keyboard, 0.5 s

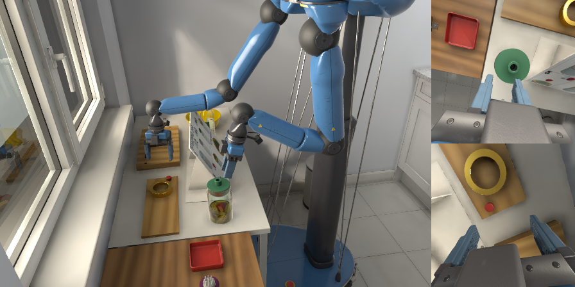R -297 805 1291, -2 99 -14, -99 0 15, 94. L -2 697 999, -27 96 -5, -16 0 99, 37. Base. Camera 925, -3 50 86, 100 6 0

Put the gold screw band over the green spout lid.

B -12 0 7.2
